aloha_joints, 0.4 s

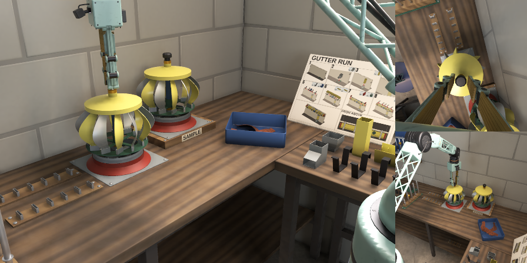R joints 2 46 73 0 61 112, 960 -42 1069, 0 0 -100, 91 -41 0, 43. Torso joints 149. Base. Camera -42 624 1371, 64 -67 -38, -73 -69 -1
[0.043, 0.801, 1.279, -0.005, 1.061, 1.952, 0.24, 0.149, 0.000, 0.000, 0.000]

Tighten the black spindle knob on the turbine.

[0.044, 0.799, 1.282, -0.003, 1.056, 1.268, 0.24, 0.149, 0.000, 0.000, 0.000]
